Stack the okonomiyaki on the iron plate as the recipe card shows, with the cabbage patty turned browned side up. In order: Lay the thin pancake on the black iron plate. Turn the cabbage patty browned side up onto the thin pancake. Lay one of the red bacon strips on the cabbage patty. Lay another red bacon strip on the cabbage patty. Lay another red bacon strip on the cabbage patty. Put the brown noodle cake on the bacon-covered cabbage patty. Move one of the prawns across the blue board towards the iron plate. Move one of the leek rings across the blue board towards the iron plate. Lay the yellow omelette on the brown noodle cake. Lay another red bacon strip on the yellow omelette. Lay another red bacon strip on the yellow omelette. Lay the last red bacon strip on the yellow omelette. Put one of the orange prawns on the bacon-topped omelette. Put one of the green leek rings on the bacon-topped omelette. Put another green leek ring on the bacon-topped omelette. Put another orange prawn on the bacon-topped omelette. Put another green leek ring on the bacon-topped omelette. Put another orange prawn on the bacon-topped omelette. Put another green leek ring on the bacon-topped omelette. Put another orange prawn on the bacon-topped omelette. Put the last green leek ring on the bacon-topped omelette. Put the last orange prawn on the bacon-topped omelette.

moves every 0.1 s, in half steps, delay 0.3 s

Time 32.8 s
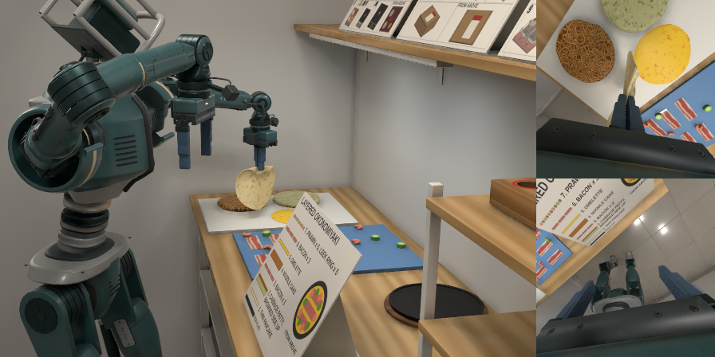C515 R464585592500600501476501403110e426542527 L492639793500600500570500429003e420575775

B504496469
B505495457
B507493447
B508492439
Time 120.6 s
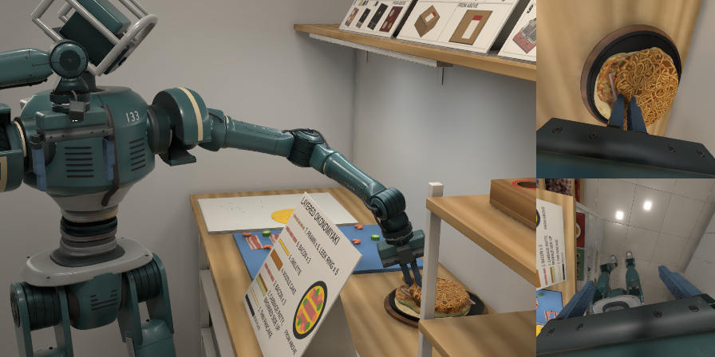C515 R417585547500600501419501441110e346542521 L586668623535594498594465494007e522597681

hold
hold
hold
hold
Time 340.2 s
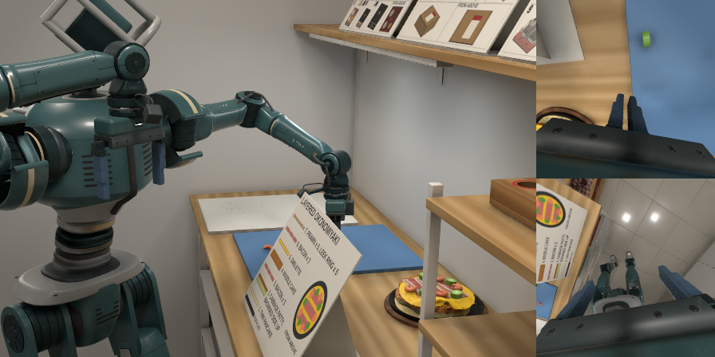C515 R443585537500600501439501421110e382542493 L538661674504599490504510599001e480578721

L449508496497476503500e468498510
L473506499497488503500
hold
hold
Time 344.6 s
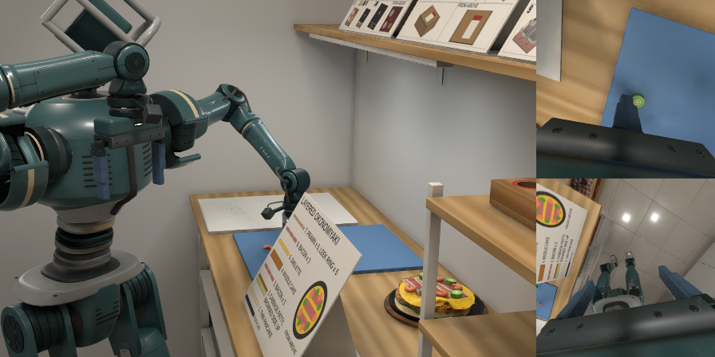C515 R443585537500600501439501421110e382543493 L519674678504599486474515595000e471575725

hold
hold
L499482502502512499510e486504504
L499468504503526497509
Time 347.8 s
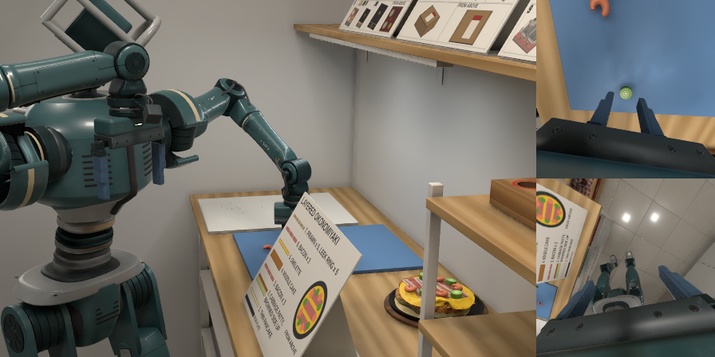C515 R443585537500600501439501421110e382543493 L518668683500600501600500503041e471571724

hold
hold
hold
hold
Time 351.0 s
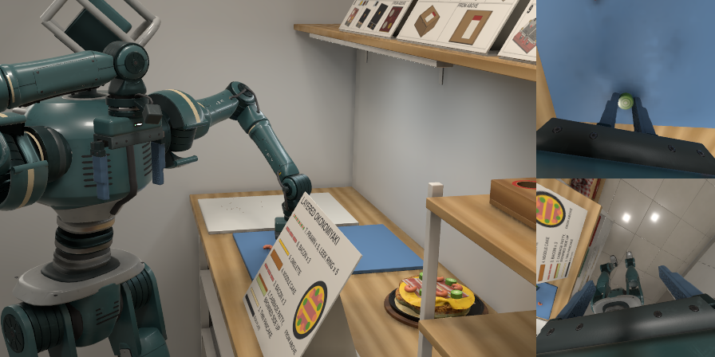C515 R443585537500600501439501421110e382543493 L518678683500600500600500503024e478574722

hold
hold
L500476500
L504448499
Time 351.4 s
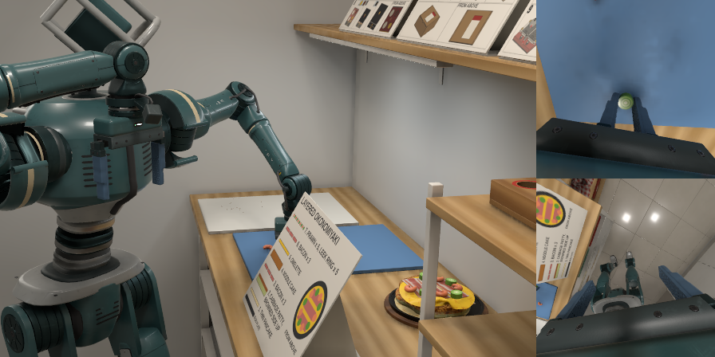C515 R443585537500600501439501421110e382543493 L518678683500600500600500503024e478574722

L515428498e468494512
L534426497e479502509
L573448494500502500500e523512492
L606472486e563524476
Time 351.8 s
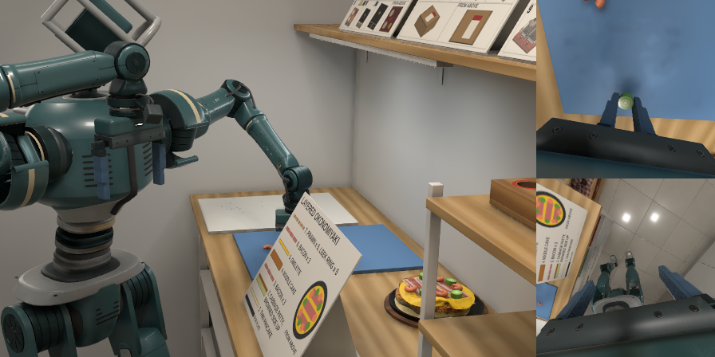C515 R443585537500600501439501421110e382543493 L520668683500600500600500503024e472572724

L616484466
L610490448500502500500
L599494428
L589496413501502498500
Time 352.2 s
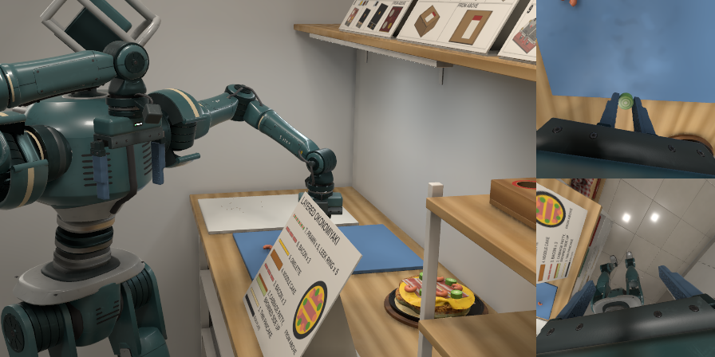C515 R443585537500600501439501421110e382542493 L540660679500600500600500502024e483576719

L579500404
L571500397
L567500394501502498500
L566502394
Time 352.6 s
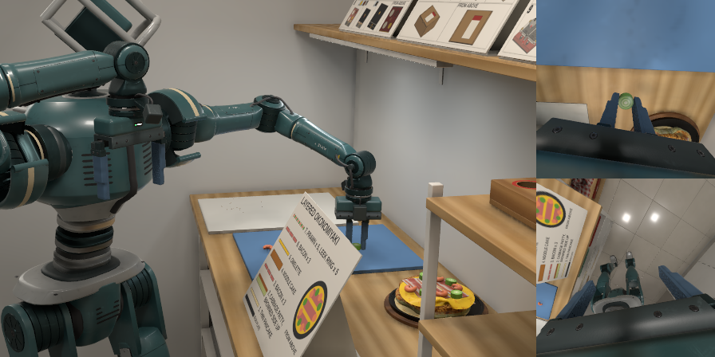C515 R443585537500600501439501421110e382542493 L560659661499600500600501500024e503581704

L566502394
L561504401
L547516422e532512403
L531530449
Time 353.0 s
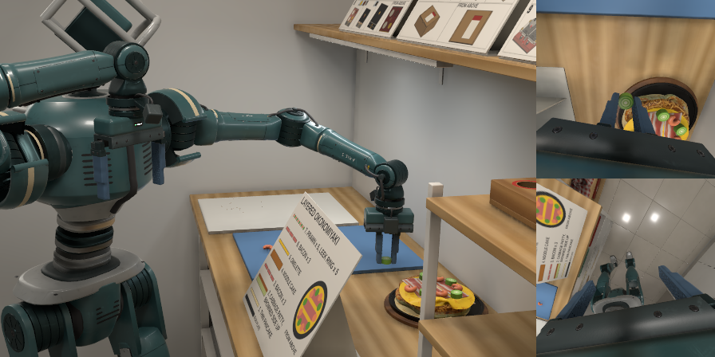C515 R443585537500600501439501421110e382542493 L575659638500600501600500500024e517587682

L517532476
L506530493500502500511
L501518502
L499506502
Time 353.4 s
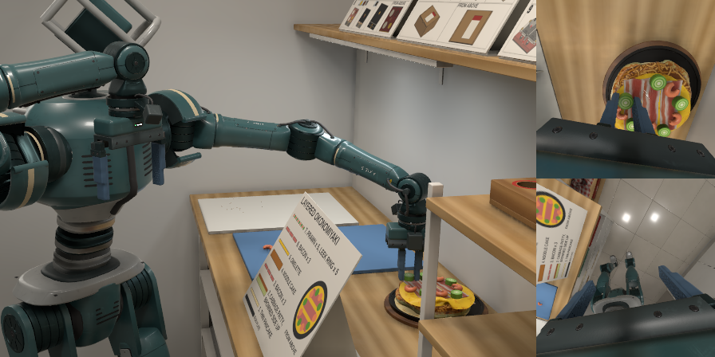C515 R443585537500600501439501421110e382543493 L582664625500600501600500500024e522590665

L500500500
hold
hold
hold
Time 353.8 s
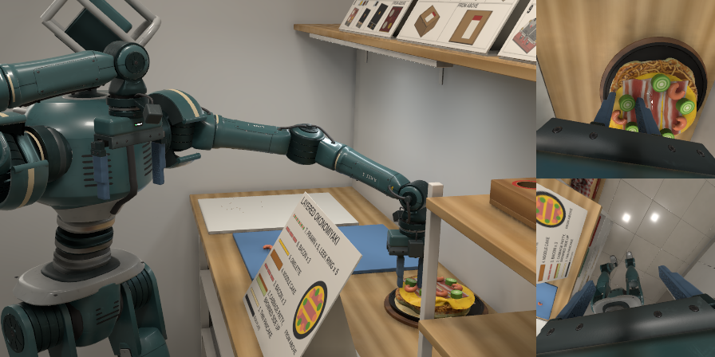C515 R443585537500600501439501421110e382542493 L582666625500600501600500499035e522591664

hold
hold
hold
L496476505
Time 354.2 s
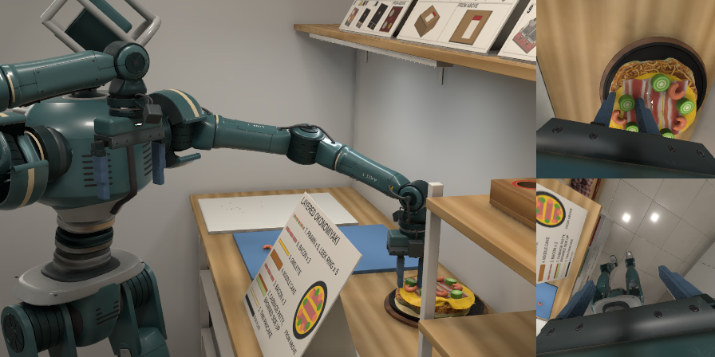C515 R443585537500600501439501421110e382543493 L582666625500600501600500499035e522591664

L491454518
L473462553500502500500
L455484585500506500503
L446496603500508500500
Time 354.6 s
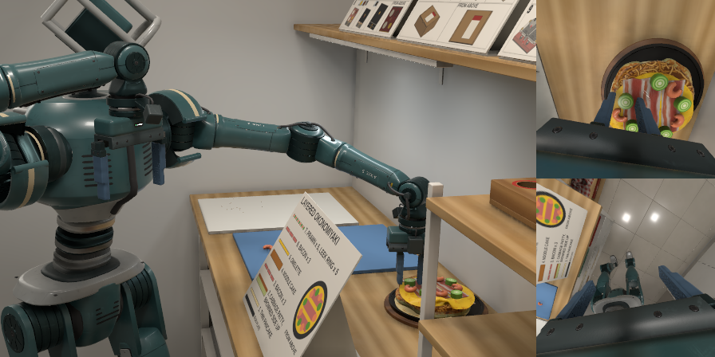C515 R443585537500600501439501421110e382543493 L581661627500600501600500499035e521588668

L442500608500506500500
L442500608499506502500
L442500608499508502500
L440500608499508502500
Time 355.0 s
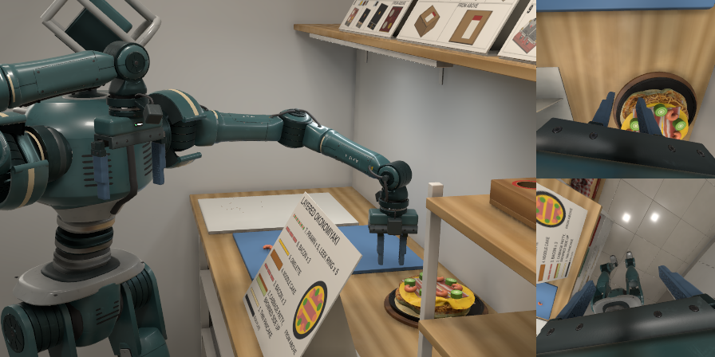C515 R443585537500600501439501421110e382543493 L570659648501600501600499494038e512585691

L439500605499506502503
L436502602500506500500
L430502599502508501500
L423504595501508502500e416476553
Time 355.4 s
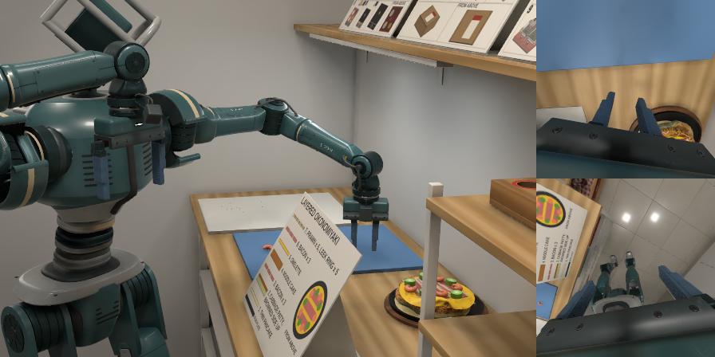C515 R443585537500600501439501421110e382543493 L557659671501600500599499489041e497580710

L417506587499508502500e412480548
L409510578500508500500
L403512572500508500504
L397514564499506502500
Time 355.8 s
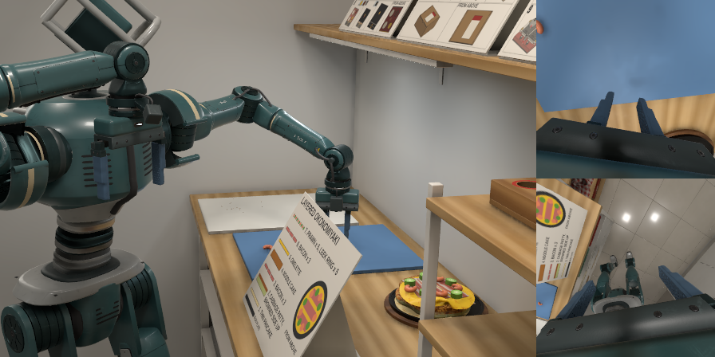C515 R443585537500600501439501421110e382542493 L540660692501600501598499482041e478575722

L395514555499506502500e408472515
L398516550500506500500e412476508
L406514544500506500500e418482504
L428510536501506502500
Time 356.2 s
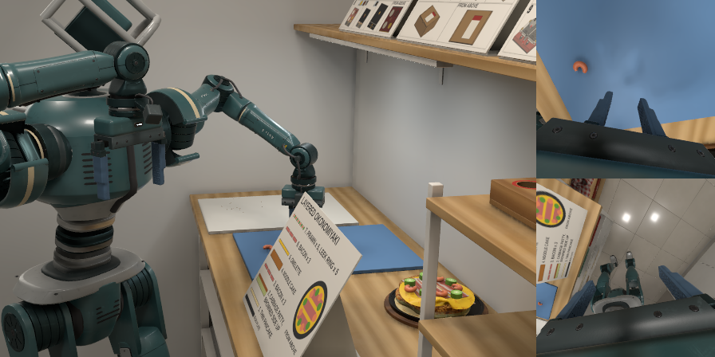C515 R443585537500600501439501421110e382542493 L518663706501600500597499477045e458568727

L450508523
L474504511
L493502504500500500500
L499500502
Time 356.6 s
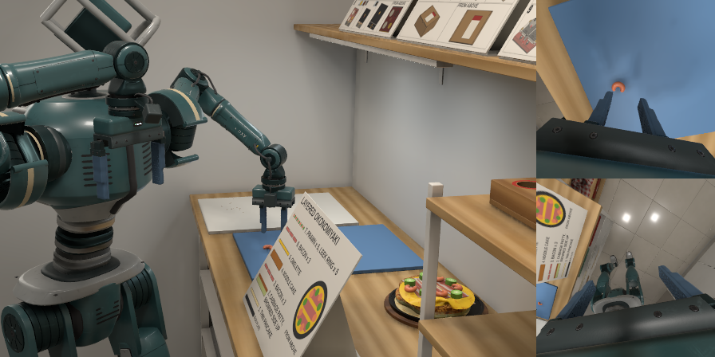C515 R443585537500600501439501421110e382542493 L501666714500600501596500473045e444564727

hold
L500500500
hold
hold
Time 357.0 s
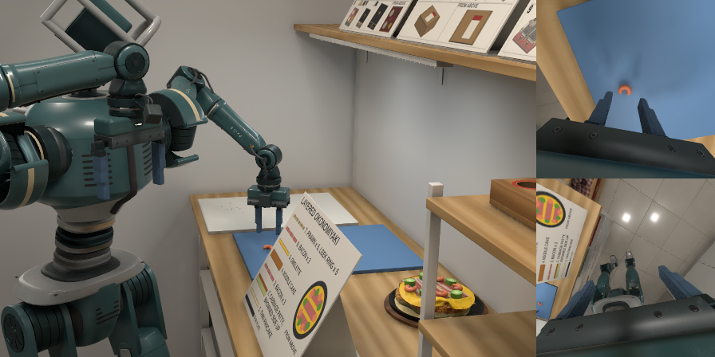C515 R443585537500600501439501421110e382542493 L500666714501600501596500473045e443563727

hold
hold
hold
hold
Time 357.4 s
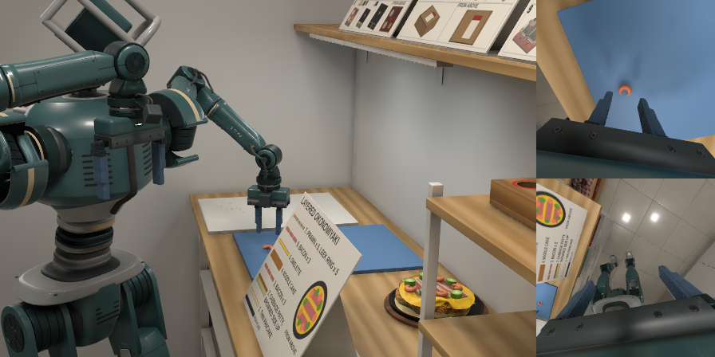C515 R443585537500600501439501421110e382542493 L500666714500600501596500473045e443563727

hold
hold
hold
hold
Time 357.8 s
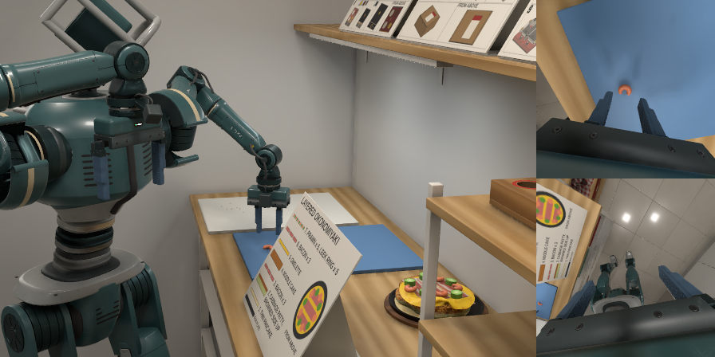C515 R443585537500600501439501421110e382542493 L500666714500600501596500473045e443563727

hold
hold
hold
hold
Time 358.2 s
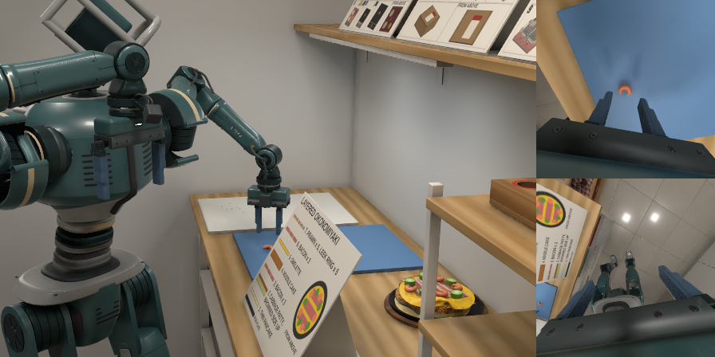C515 R443585537500600501439501421110e382542493 L500666714500600501596500473045e443563727

hold
hold
hold
hold
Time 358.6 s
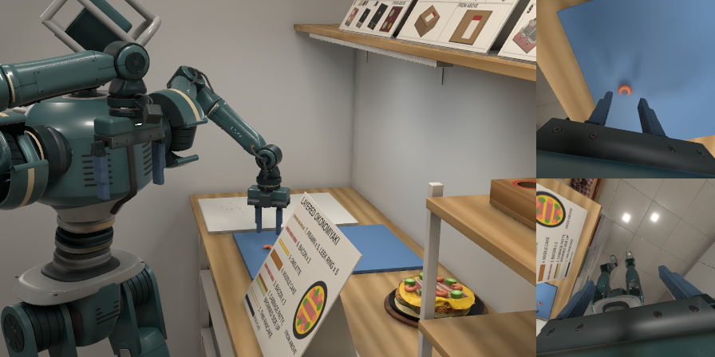C515 R443585537500600501439501421110e382542493 L500666714500600501596500473045e443563727

hold
hold
hold
hold
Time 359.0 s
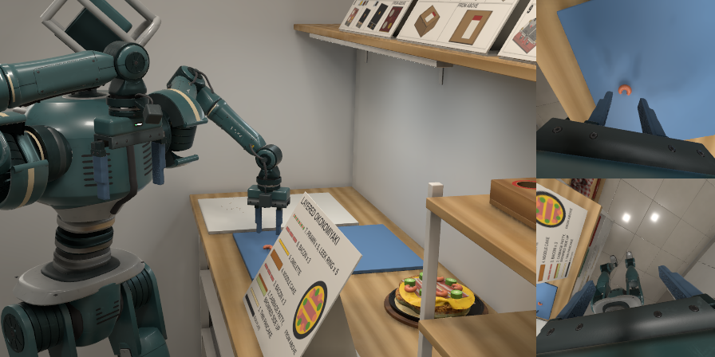C515 R443585537500600501439501421110e382542493 L500666714500600501596500473045e443563727

L500522500
L500542500
L502548501e524524505
L502542501e520524504
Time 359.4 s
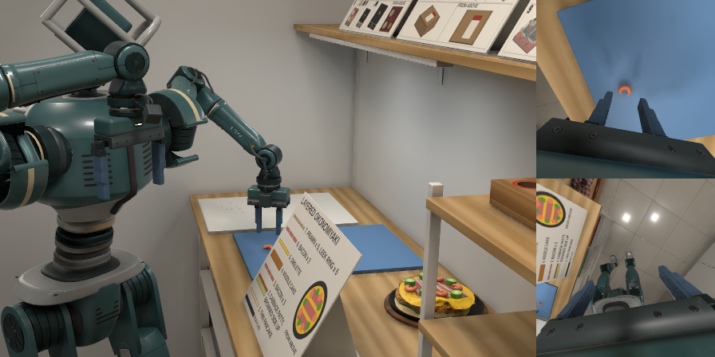C515 R443585537500600501439501421110e382542493 L500668714500600501596500473045e444564727

L500532500e514516502
L498522499
hold
L500502500
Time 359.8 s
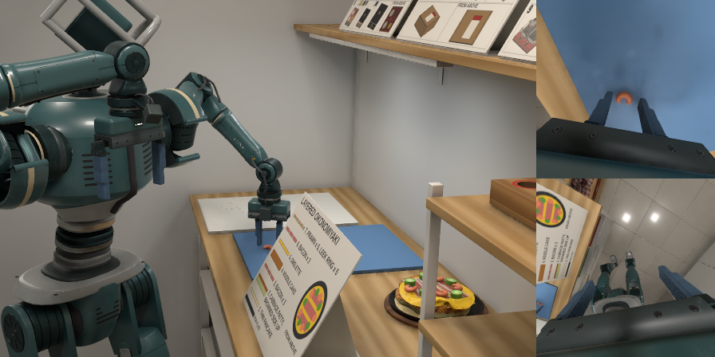C515 R443585537500600501439501421110e382543493 L500677714500600501596500473045e449569728

L500500500500500500496
hold
L500500500500500500496
hold
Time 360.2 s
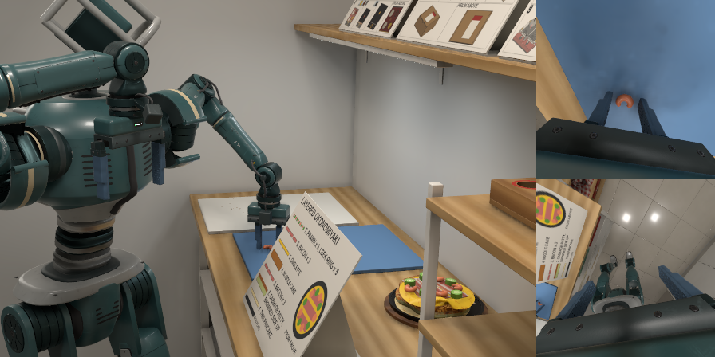C515 R443585537500600501439501421110e382543493 L500678714500600501596500473041e449569728

L500500500500500500496
hold
L500500500500500500496
hold
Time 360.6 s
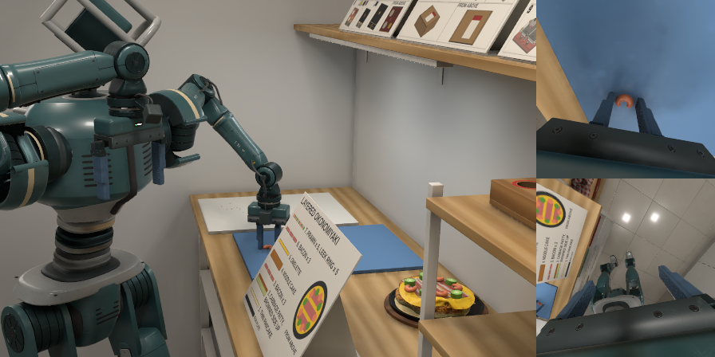C515 R443585537500600501439501421110e382543493 L500678714500600501596500473033e449569728

L500500500500500500496
hold
L500500500500500500496
hold
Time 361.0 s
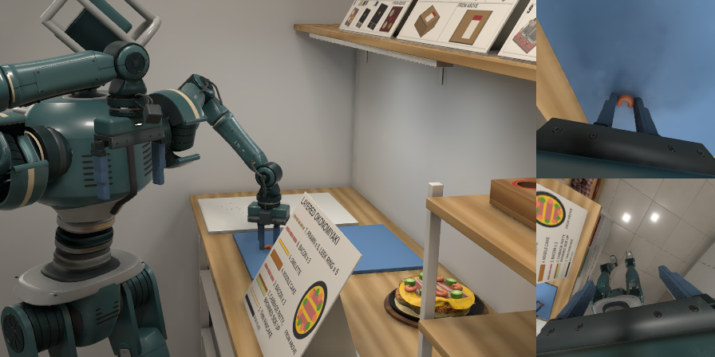C515 R443585537500600501439501421110e382543493 L500678714500600501596500473028e449569728

L500500500500500500505
hold
hold
hold
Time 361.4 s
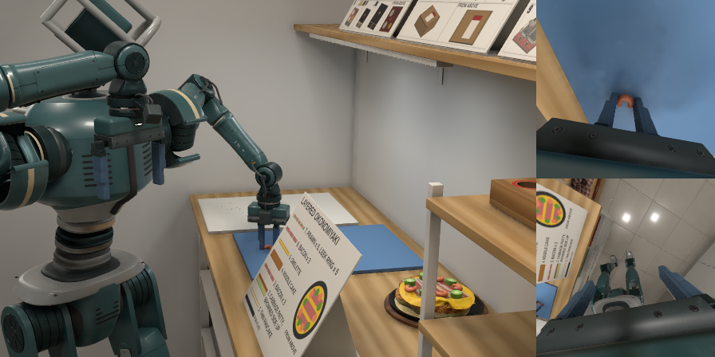C515 R443585537500600501439501421110e382543493 L500678714501600501596500473028e449569728

hold
hold
hold
L500472500
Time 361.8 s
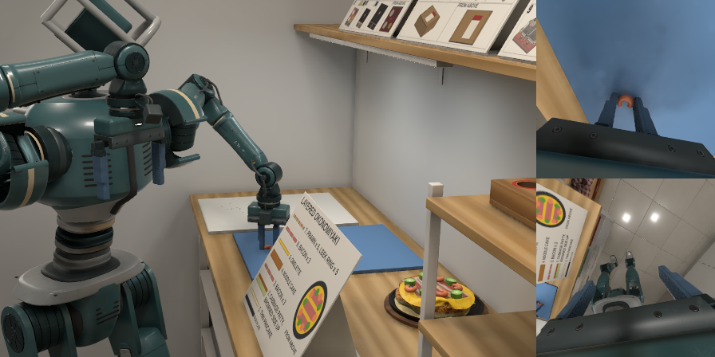C515 R443585537500600501439501421110e382543493 L500678714501600501596500473028e449569728

L502444499
L515430492500502500500e474474497
L534430483500504500500e492486498
L569452468499506502500e542502499
